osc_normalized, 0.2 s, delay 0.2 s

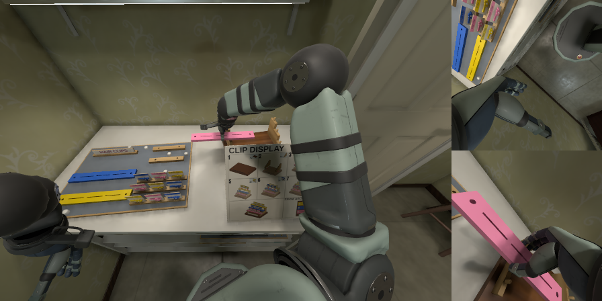R 599 -251 153, 1 0 -100, 93 -36 1, 40, tips 15 11 105, 19 63 106, 3 63 107, -10 76 102. L 264 247 227, -71 45 -55, -62 -1 79, 81, tips 13 10 103, 18 -89 104, 3 -90 105, -11 -90 102. Base. Head -26 47. Camera 124 -40 607, 61 -29 -73, -43 -90 0

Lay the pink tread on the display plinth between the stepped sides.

[0.003, 0.003, -0.001, 0.000, 0.000, 0.000, 0.38, 0.000, 0.000, 0.000, 0.000, 0.000, 0.000, 0.000, 0.000, 0.000, 0.000, 0.000, 0.000, 0.004, 0.003, -0.002, 0.000, 0.000, 0.000, -1.00, 0.000, 0.000, 0.000, 0.000, 0.000, 0.000, 0.000, 0.000, 0.000, 0.000, 0.000, 0.000, 0.000, -0.003, -0.001, 0.000, 0.000]
